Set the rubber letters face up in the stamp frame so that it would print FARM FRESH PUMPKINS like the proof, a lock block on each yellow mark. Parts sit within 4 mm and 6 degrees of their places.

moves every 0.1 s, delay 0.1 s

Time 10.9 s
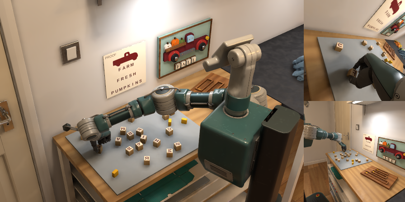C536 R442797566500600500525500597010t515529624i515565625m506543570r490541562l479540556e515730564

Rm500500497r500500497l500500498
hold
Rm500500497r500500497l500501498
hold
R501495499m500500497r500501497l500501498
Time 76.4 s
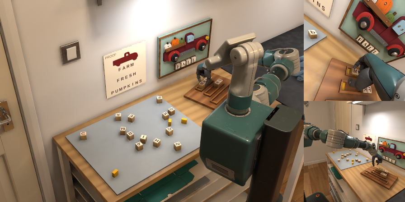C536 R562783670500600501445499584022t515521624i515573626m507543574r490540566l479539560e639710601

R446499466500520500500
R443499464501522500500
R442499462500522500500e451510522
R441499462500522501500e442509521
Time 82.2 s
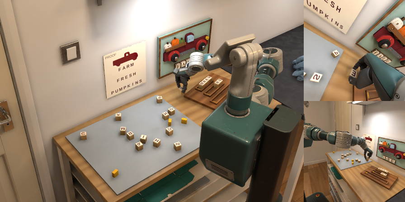C536 R544781657504600496445506584012t515528624i515563625m507545563r490542556l478542551e630713606

R555499531499483499500
R555499531499484499500
R555499530500486499500
R551500528500488499500
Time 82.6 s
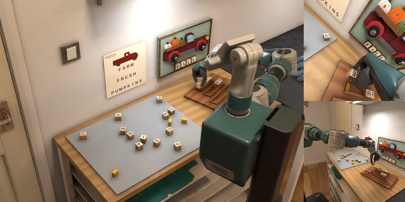C536 R568781671506600495428507569012t515528624i515563625m507545563r490542556l478542551e640710600

R545503524500490499500
R533510518500493499500
R521517511500496499500
R510519504
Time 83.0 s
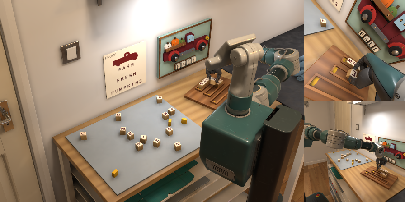C536 R583786680507600496422508562012t515528624i515563625m507545563r490542556l478542551e639711600

R503515500
R500508498
hold
hold
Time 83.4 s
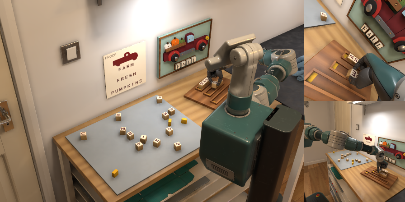C536 R584790680508600496421509561012t515528624i515563625m507545563r490542556l478542551e638712601

hold
hold
R500498498500499500500
R499498497
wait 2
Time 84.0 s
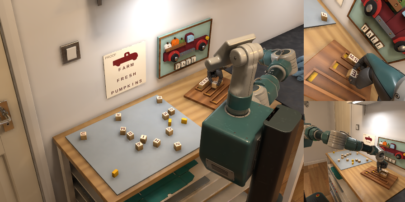C536 R583790680508600496421509561012t515528624i515563625m507545563r490542556l478542551e638712601

hold
R500499499
R500501501499501501500
R500502502499502501500
R501503502499502501500
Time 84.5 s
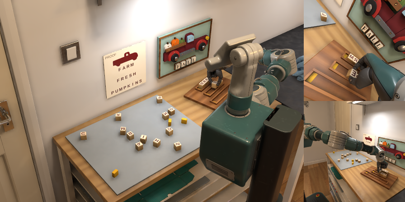C536 R584791681507600495422509562012t515528624i515563625m507545563r490542556l478542551e637712602

R500504501
R499504500
R500504499502500502500
R502503498504500505500
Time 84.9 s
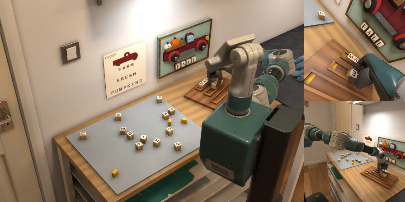C536 R583793682505600495422507562012t515527624i515563625m507545563r490542556l478542551e636713602

R503502497504501505500
R502501498503501504500t501512497i501490497r500501500
R501501498502500502500t500504499i500496499r500501500
Rt500499500i500501500r500499500
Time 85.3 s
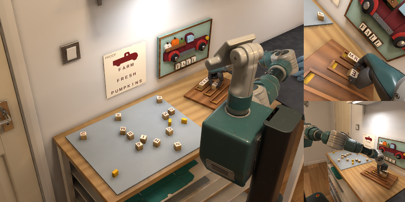C536 R584794682500600499422500563012t515527624i515564625m507545563r490543556l478542551e639712601

R500499498t500498500i500501500r500499500
Rt500498500i500501500
Rt500498500i500502500
Rt500495500i500506500m500500502r500500501l500499501
Ri500507500m500499505r500498503l501497503
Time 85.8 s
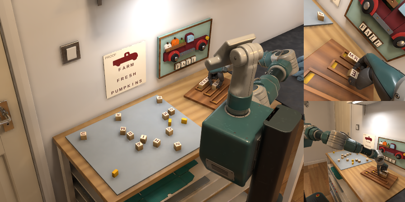C536 R584794682499600500422500563018t515524624i515567626m507545563r490542556l478542551e639712601

Rm499499506r500499506l501497504
Rm499500506r500499504l501499505
R500498498m500500506r500500503l500500503
R500490498m500500502r500500502l500500502
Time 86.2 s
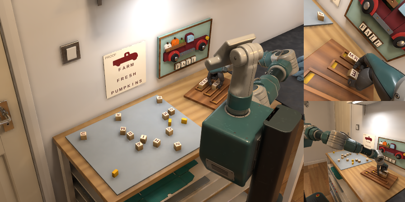C536 R584794681500600499422500563023t515520624i515573626m506544571r490540561l479540556e639712601

R499481496m500500502r500500502l500500502
R494476486500497500500m500500502r500500502
R487476472500493500500m500500502r500500502l500500502
R479483456500488500500r500500502
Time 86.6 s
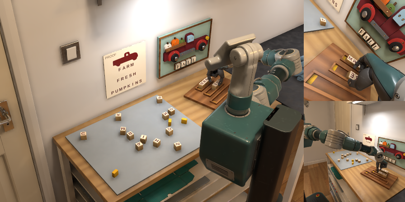C536 R582785676500600500419500559023t515520624i515573626m506544573r490540564l478539558e643709597

R474491445500485500500m500499501r500500502
R472497440500483500500
R471499439500483500500l501500501e511497491
R471500439499483500500e509500493
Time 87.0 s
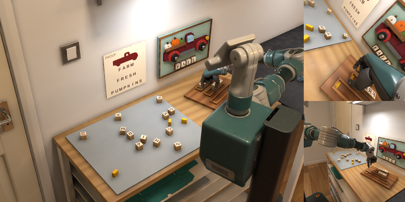C536 R570783652500600500408500539023t515520624i515573626m506543574r490540566l479539559e649706592

R471499439499483500500
R471500438500483500500
R471500438500483500500
R470500439499483500500
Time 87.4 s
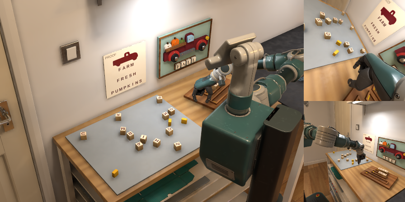C536 R557783626500600501401500514023t515520624i515573626m506543574r490540566l479539560e650705591

R471500439499484500500
R471500439499484500500
R471500439500483500500
R471500439500483500500
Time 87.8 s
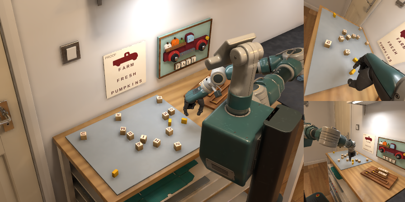C536 R545783601500600500401500490023t515520624i515573626m506543574r490540566l479539560e645707596

R471500440500484500500
R473500444499485500500
R476501450499486500500
R481504459500489501500
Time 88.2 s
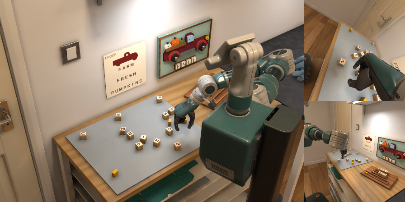C536 R533783578501600500405500468023t515520624i515573626m506543574r490540566l479539560e632714604

R485507468500492501500e475508512
R492509480500495500500e482506507
R496509491
R500507497
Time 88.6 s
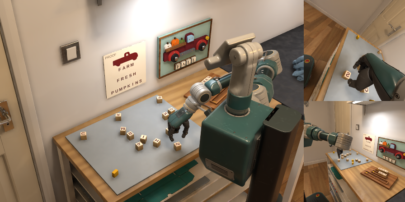C536 R529787569500600500408500460023t515520624i515573626m506543574r490540566l479539560e624718608

hold
hold
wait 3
R500501499
hold
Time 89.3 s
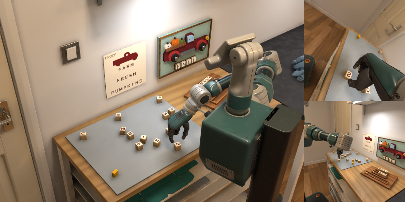C536 R529788569500600500408500460023t515520624i515573626m506543574r490540566l479539560e624718608

hold
hold
R501505497
R501510497
